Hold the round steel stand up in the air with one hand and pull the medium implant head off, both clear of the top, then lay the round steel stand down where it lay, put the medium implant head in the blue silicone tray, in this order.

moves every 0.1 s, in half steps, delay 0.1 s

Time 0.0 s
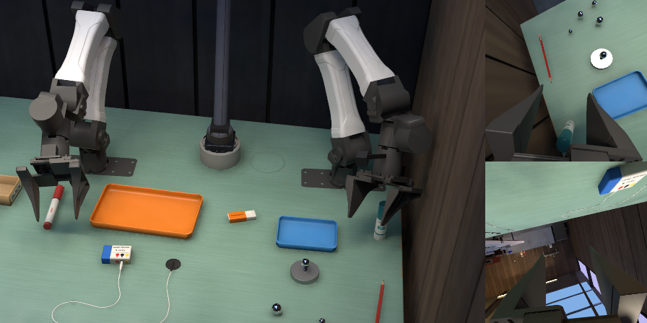C538 R412760535504540408600491501075 L565762535482584448429526566075

hold
R506500501502498500500 L498488500500502500500
R516498504504492501500 L496468501499504498500
R525494506505486503500 L488458499495520488500
R533490506505482505500 L473462500490544475500
R544486507507478506500 L461478501486564464500
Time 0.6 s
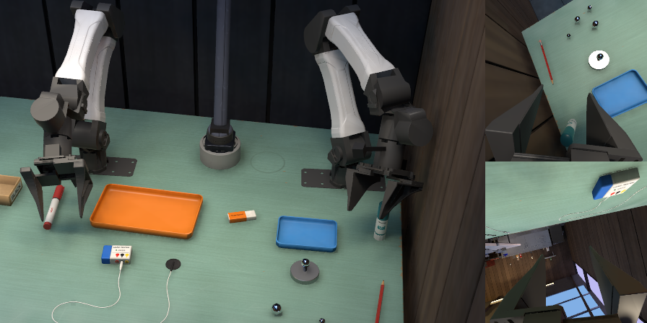C538 R415760536510543410599492507075 L564757535482584448437531572075

R553486511509474506500 L456492502483574459500
R561484513511468507500 L458502502480578456500
R568488517512464509500 L460506503478580454500
R574486518514462510500 L465508502477582453500
R577484521514460510500 L467510500476582455500
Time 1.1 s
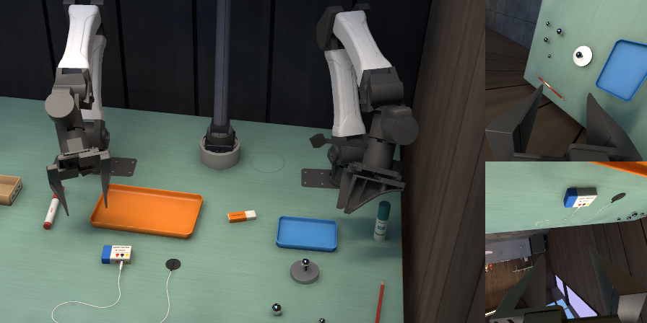C538 R429757539528551419595497531075 L553756537478583449507554584075

R575484521514460512500 L471514499474580455500
R575486523512460511500 L475516500474580455500
R573488522512460511500 L478518497472580454500
R566488518512464511500 L481522493472578456500
R558488514510466511500 L480524491470580455500
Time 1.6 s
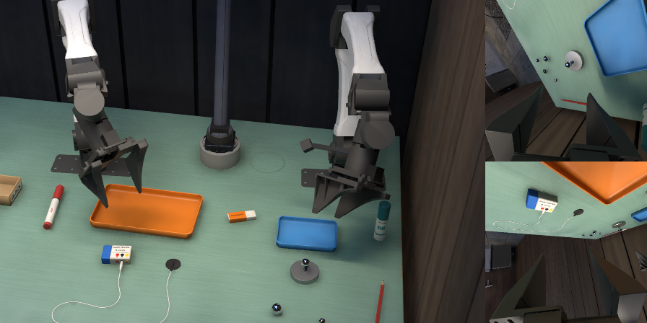C538 R448753544547562438580500560075 L547760537474581448576550541075

R552488515508468508500 L480530491472580456500
R546490513507472506500 L480534489472576456500
R544492513507476506500 L482534487473570460500
R540494512504478507500 L485530486476560465500
R536494511505480505500 L487526486479552470500
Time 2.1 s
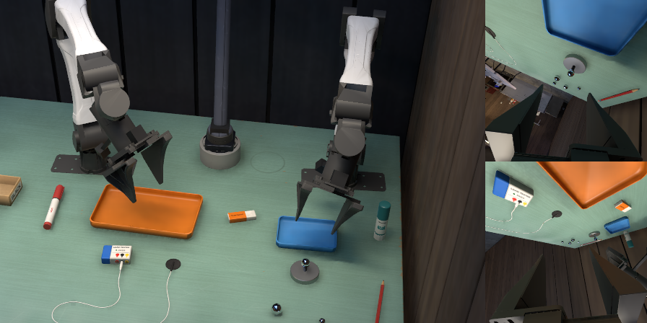C538 R459751547556569454564500577075 L542767534468579448594520473075

R529494509503484505500 L487522486483542475500
R521496505503488503500 L490518489488532483500
R514496503501492502500 L494514492492518490500
R508498502 L499510498496508493500
hold
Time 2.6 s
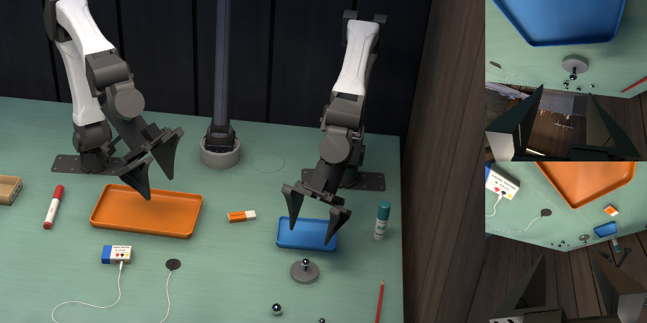C538 R465750549558572461555500583075 L540771532466578448584501446075

hold
L499504498
L499518489
L497534479503502497500
L497552468503502495500
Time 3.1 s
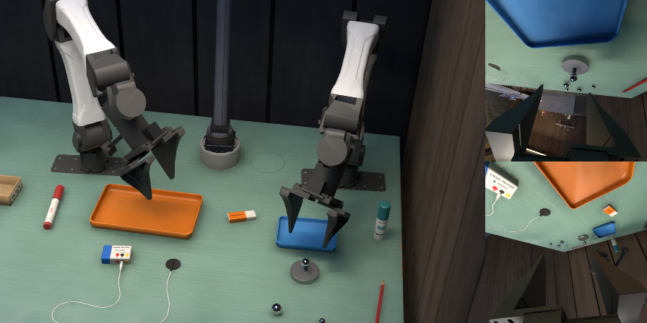C538 R465750549558572462555500583075 L539773531466578448584500446075

L497562462503502495500
L496564466503502497500
L497560479503502495500
L499548489
L502536492
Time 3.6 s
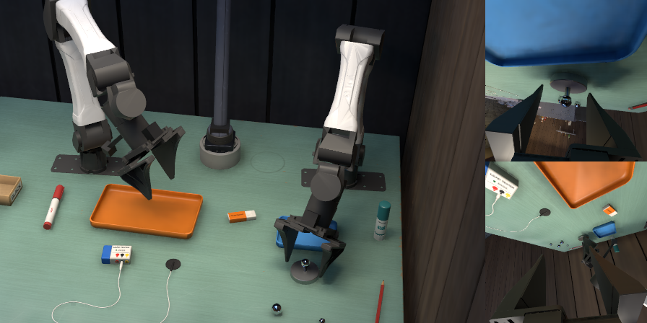C538 R465750549558572462555500583075 L538787524468581451583499444075

L501520494500500498500
L499514498
hold
hold
L501514496500500498460
L501514496500500498460
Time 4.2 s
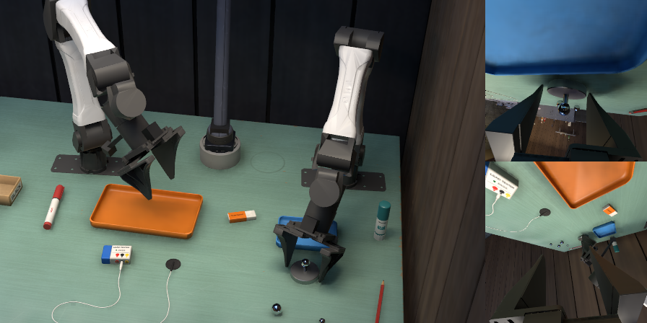C538 R465750549558572462555500583075 L538789523469582451583499444074

L498514500502502500460
L495514503502502500490
R506498501500496498500 L493502502502502500490
R520494503498488491500 L495480503502502500490
R539488508496480484460 L490452506501510504500
R555486509495472478460 L482416508491524512500
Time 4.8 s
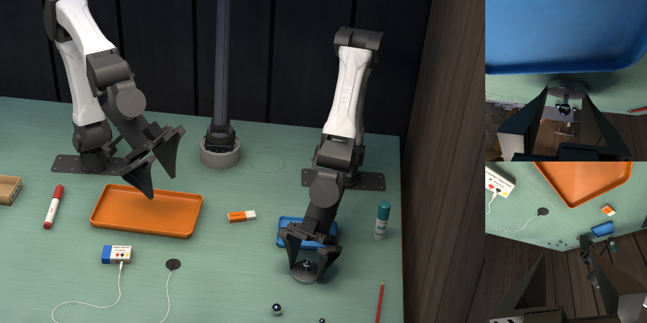C538 R467750549561570463552499585075 L539788523470583452583498445058

R568486515494466474473 L462392513481538520500
R578486517493462469500 L446386528473548526500
R584484521492458467500 L437396548471552528500
R584482521492456465500 L429406561472556528500
R582482520492458467500 L429416569477556527500
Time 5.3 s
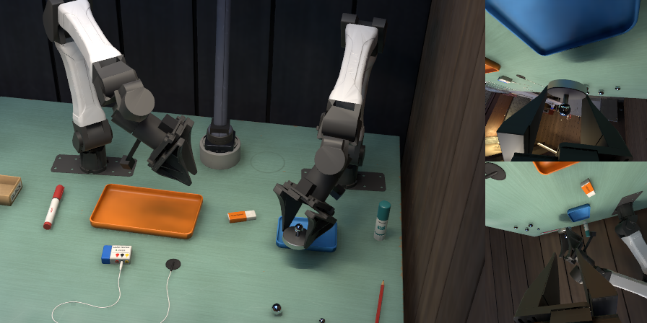C538 R484745553584551480525495597033 L531771534447575460562503422058

R575484521493460469500 L435422571479552526500
R565490520494466474500 L442426562480546524500
R556500516495472478500 L447430549480540522500
R547508511497482487500 L456438537481534520500
R539512510499490494500 L463442524483526518500
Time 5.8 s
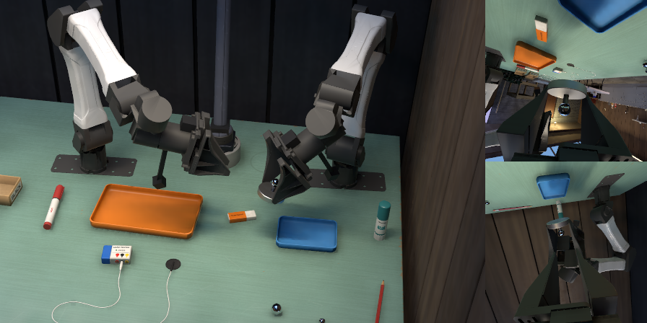C538 R501741557596527506494500600033 L518758553423561480526501403058

R529510507 L473450510484518515500
L480458499
hold
hold
hold
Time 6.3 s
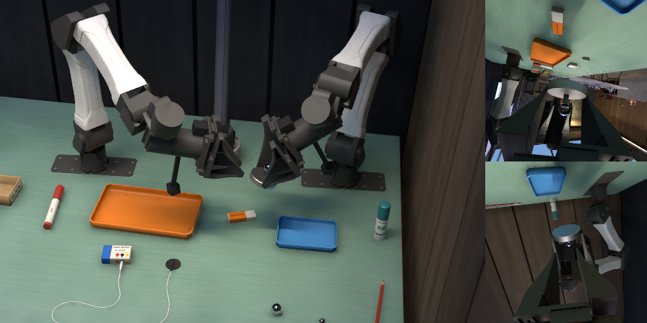C538 R507742558597524510490500599033 L515754558419557487515499401058

R518498502
R536494505
R550492508
R555492509502502499500
R556496508
R550502504
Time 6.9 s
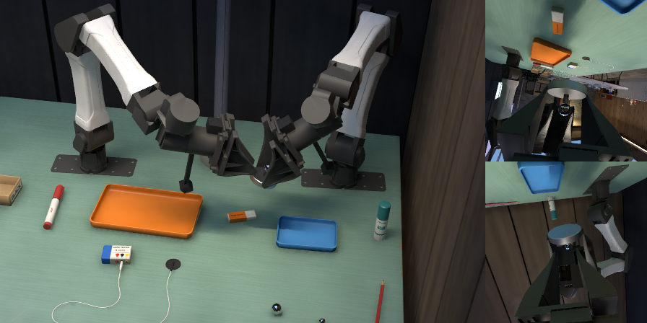C538 R515741560597524510490499599033 L515754558419557487515499401058

R541504502
R530504503
R518500502
hold
R505498497
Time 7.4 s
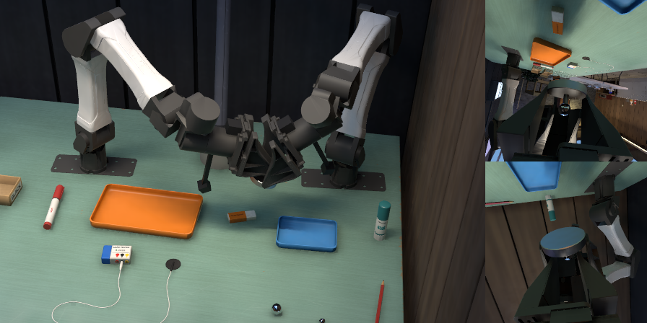C538 R523742561597524510490499600033 L515754558419557487515499401058

hold
R504498499498500500467
hold
hold
hold
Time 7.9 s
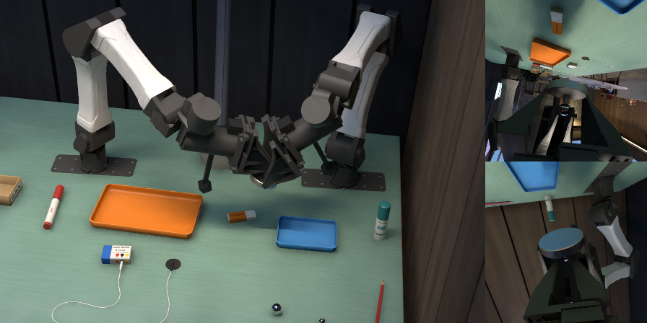C538 R524742561597524510490498599017 L515754557419557487515499401058

R505496495499502498500 L486470490
R505486495497500495500 L488474491
R508476494494500492500 L491478494
R511466497490498489500 L493484494
R508454492487500485500 L497490495
R510446494486498482500 L499496498
R509438496484498482500 L502502499
R507442498485498484500 L504504501
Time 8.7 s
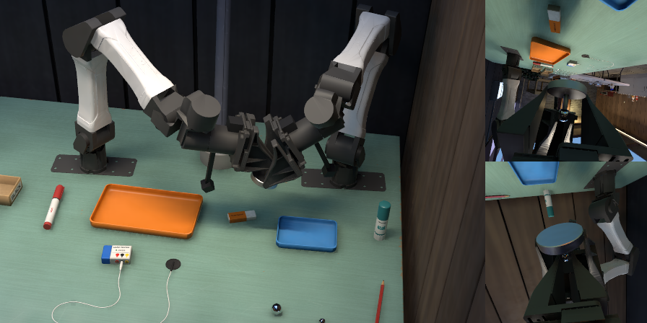C538 R524739561597520510489502599017 L515754557417555486514496401058

R503456497 L500494498
R502474499494498492500
hold
R502488500
hold
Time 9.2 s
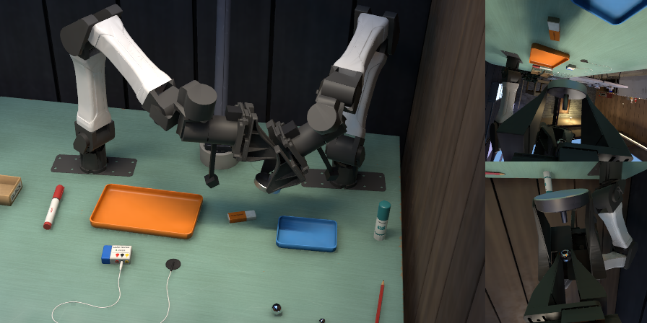C538 R525732560598514510489508599017 L517757557418556486515497401058

R497490497 L495482497
R484488496 L509486496
R470486497499500498500 L526494488494500507500
R456488495500504502500 L532504463498484501500
R453496497500508508500 L529512439499468494500
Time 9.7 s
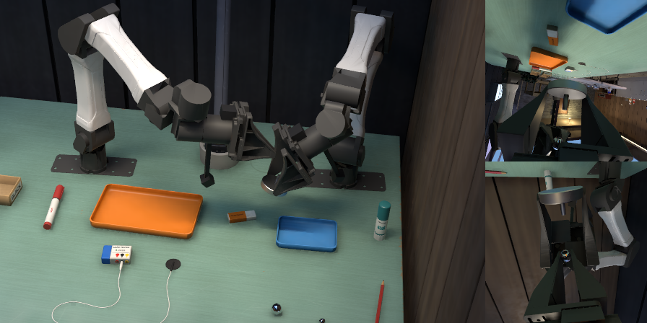C538 R522731560599514510489508599017 L522759557419557485518499402058

R462514497503516519500 L526518420503456488500
R476534496507522529500 L527522408503450486500
R490546491510528533500 L528524402503446486500
R505546495510528533500 L527522399503444486500
R513544497508528533500 L525520399501446486500
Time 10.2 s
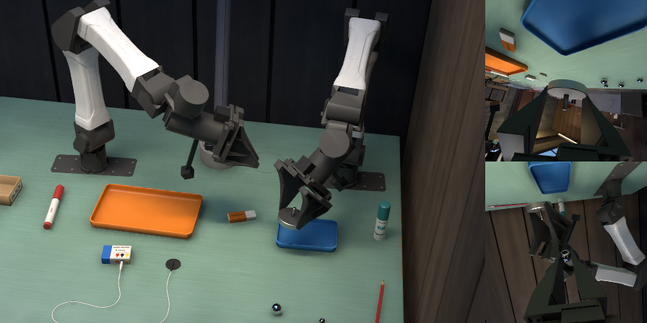C538 R515739559594535495505501600017 L531769540441572463556503417058

R517546496508530535500 L525522397499448485500
R515546498508528533500 L518526410497458489500
R515546498509526531500 L510532426493470494500
R513542497509524529500 L500534449492484500500
R513534497508522527500 L495530464
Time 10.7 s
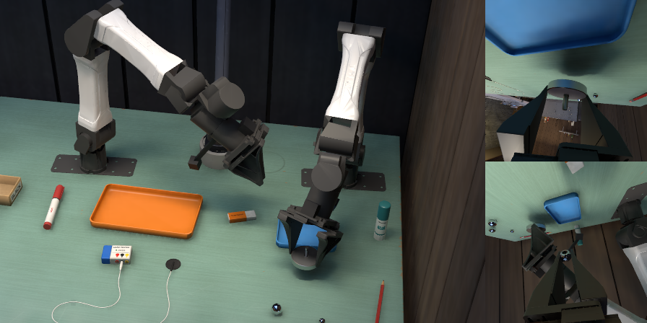C538 R518751558576561478528499596017 L538781524468581452582499443058

R511528499505520522500 L490522475489498503500
R508524500504516517500 L493516480
R508522500503510511500 L497512487495498503500
R509520498502506507500 L497508497500500500500
L496508499
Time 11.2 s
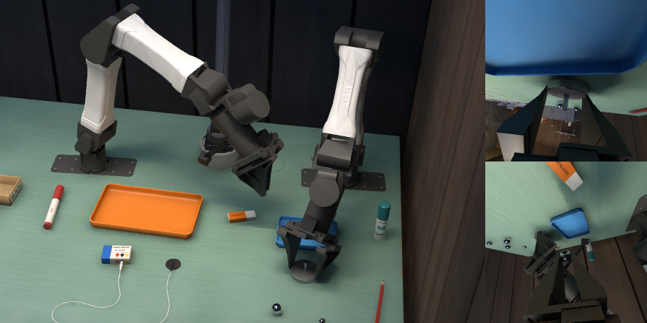C538 R520758558563573472540500591017 L538789523469581451583499444058

R504504499 L500508498
hold
hold
L498508500502500500517
hold
hold
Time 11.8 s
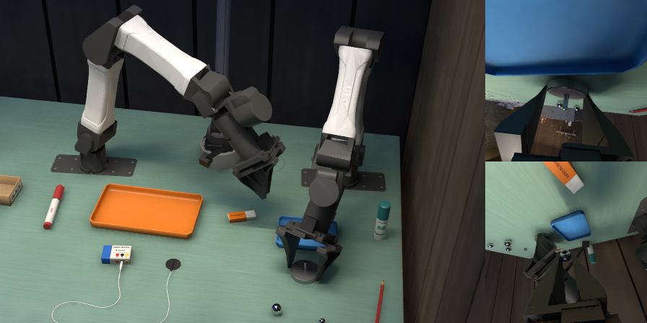C538 R520759558562573472541500591017 L538789523468581452583499444072

hold
R512498501 L505500497
R530496505 L506484499
R548496508 L510458502
R562502509 L514428501
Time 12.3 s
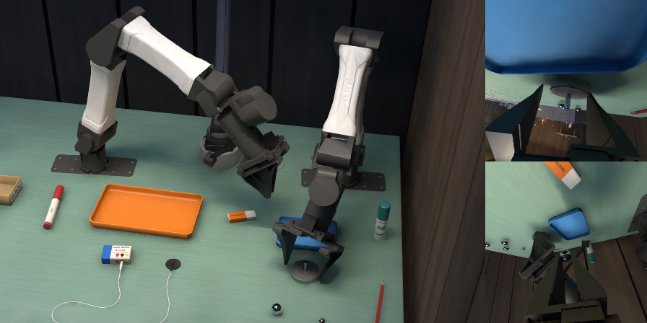C538 R524758559562573472541500591017 L538787524468582453583500444075

R558516506 L524410496
R545534501 L537408493
R528542496 L543418494
R520536495 L542430496
R514524495 L536442495
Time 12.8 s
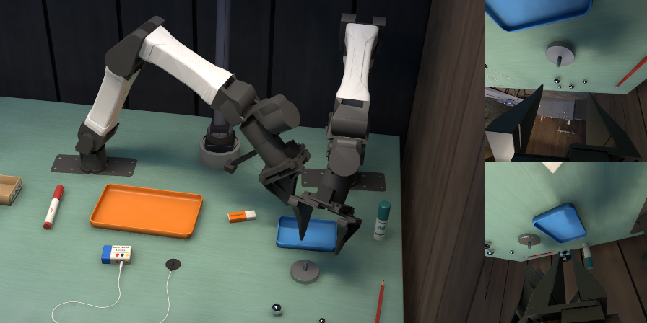C538 R534765559562574472541500591017 L545768523469582451583499445075

L528454495
L519468497
L509482498
hold
hold
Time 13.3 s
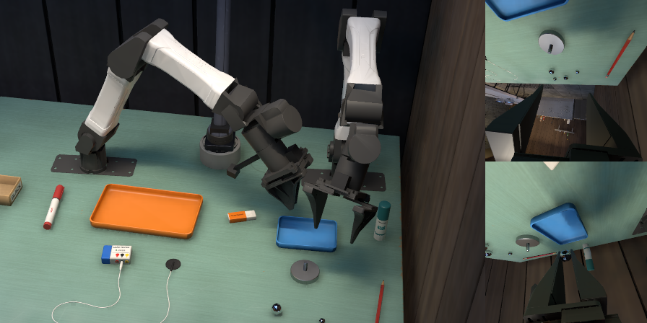C538 R535766559562573472541500591017 L551760523469582452583499445075

hold
R507520496
R513536489
R522548485
R526550480
R522546479
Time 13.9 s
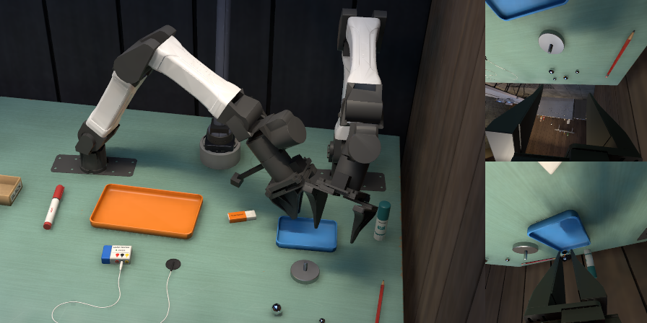C538 R538773557561574472541500591017 L551760523469582452583499445075

R516540483
R511530488
R506526493500498498500
R501526496
R500526500
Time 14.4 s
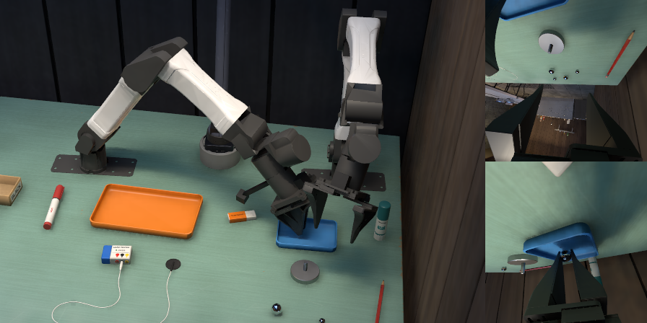C538 R541781554562573472541500591017 L551760523469582452583499445075

R498520501
hold
hold
hold
R493516502501500504519
hold
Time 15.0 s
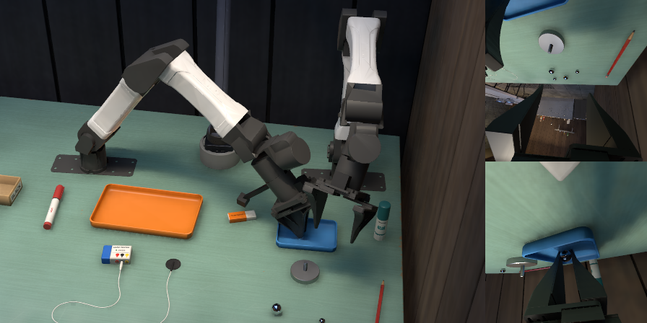C538 R541782554563572472541500591017 L551760523469582452583499445075

R494516501
hold
R494508507
R490494508
R485472511
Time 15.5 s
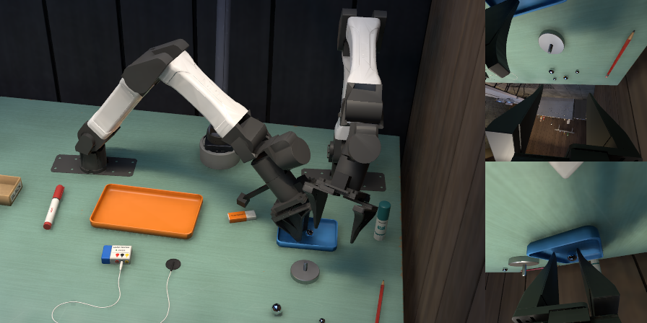C538 R541782553563572471542501591036 L551760523469582452583499445075

R480444516
R476418515502498499539
R469408515
R467412519499498496500
R465428518
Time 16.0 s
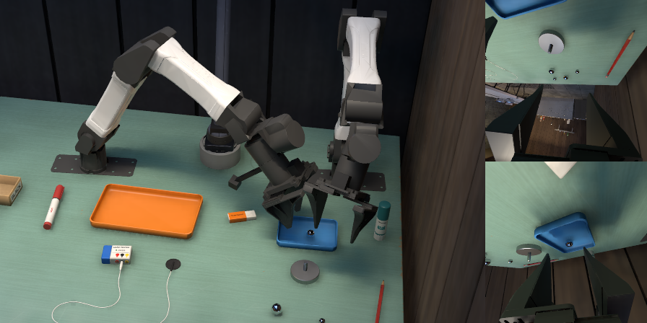C538 R535770556561574473541500591068 L551760523469582452583499445075

R467448519
R469464517
R477476511
hold
hold
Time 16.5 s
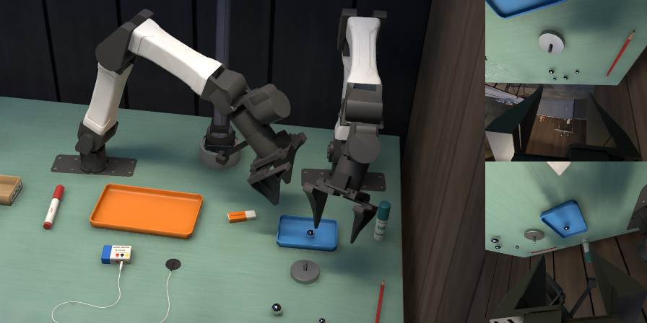C538 R529757560562573472541500591075 L551760523469582452583499445075

hold
hold
hold
hold
hold
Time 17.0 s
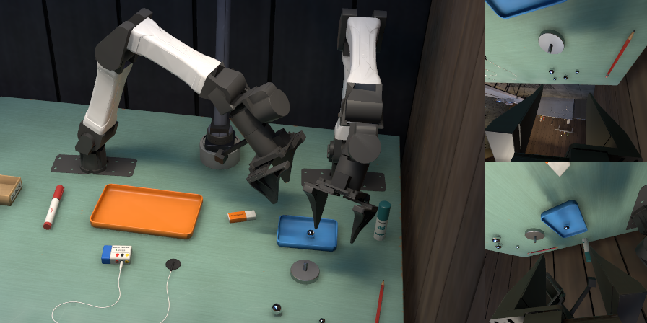C538 R528757560562573472541500591075 L551760523469582452583499445075

hold
hold
hold
hold
hold
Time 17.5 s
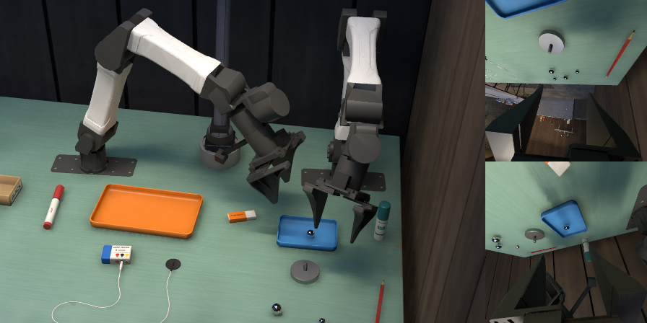C538 R528757560562573472541500591075 L551760523469582452583499445075

done
